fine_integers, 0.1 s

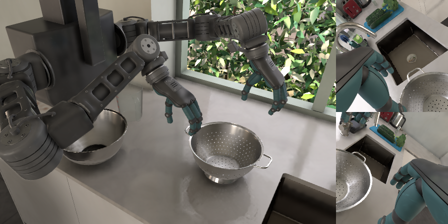R 485 -54 256, 10 -1 -99, 99 -6 10, 72, tips 15 3 124, 21 90 126, 4 90 125, -12 91 122. L 637 119 285, -16 1 -99, -99 6 16, 72, tips 15 -3 125, 21 -90 126, 4 -90 125, -12 -91 122. Base. Camera 799 -610 712, -46 70 -55, 84 55 0
48511,-5435,25642,22255,21025,1056,7184,1491,335,12420,2101,9024,12553,403,9014,12539,-1246,9084,12175,63726,11870,28492,20738,-22030,-1734,7167,1507,-341,12461,2096,-8968,12556,410,-9048,12533,-1238,-9114,12162,0,0,0

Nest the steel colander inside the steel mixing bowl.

47223,39,23846,22344,20738,1280,7221,1507,282,12411,2095,9061,12576,401,9017,12539,-1251,9046,12168,65762,9996,25397,20529,-22004,-1909,7211,1522,-304,12459,2092,-8989,12554,408,-9068,12534,-1246,-9107,12175,-1,-2,0
